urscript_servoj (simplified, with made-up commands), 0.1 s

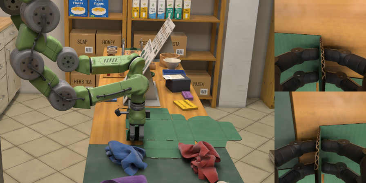R joints 3 -18 47 69 150 115 75, 469 -181 853, 7 14 -99, 42 89 16, 0, tips 18 -8 132, 18 8 132, -18 7 132, -18 -9 132. L joints -15 27 13 52 151 114 42, 566 27 855, -7 -14 -99, 42 89 -16, 0, tips 18 8 131, 18 -8 131, -18 -8 131, -18 8 131. Torso joints 799. Base. Camera -272 -1541 1592, 45 83 -33, 88 -47 3
right: servoj([0.0525, -0.3057, 0.8159, 1.1973, 2.6207, 2.0143, 1.3070])
right: rq_move(255)
right: set_thumb([0.018, -0.008, 0.132])
right: set_index([0.018, 0.008, 0.132])
right: set_middle([-0.018, 0.007, 0.132])
right: set_ring([-0.018, -0.009, 0.132])
left: servoj([-0.2620, 0.4700, 0.2308, 0.9026, 2.6397, 1.9913, 0.7381])
left: rq_move(255)
left: set_thumb([0.018, 0.008, 0.131])
left: set_index([0.018, -0.008, 0.131])
left: set_middle([-0.018, -0.008, 0.131])
left: set_ring([-0.018, 0.008, 0.131])
set_torso([0.799])
set_base([0.000, 0.000, 0.0000])

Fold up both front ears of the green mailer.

right: servoj([0.0524, -0.3050, 0.8149, 1.1964, 2.6212, 2.0132, 1.3075])
right: set_thumb([0.018, 0.001, 0.124])
right: set_index([0.018, -0.008, 0.120])
right: set_middle([-0.018, -0.009, 0.119])
right: set_ring([-0.018, 0.008, 0.120])
left: servoj([-0.2620, 0.4709, 0.2296, 0.9013, 2.6403, 1.9900, 0.7383])
left: rq_move(254)
left: set_thumb([0.018, 0.002, 0.126])
left: set_index([0.018, 0.003, 0.123])
left: set_middle([-0.018, 0.003, 0.123])
left: set_ring([-0.018, -0.004, 0.123])
set_base([0.000, 0.000, 0.0001])
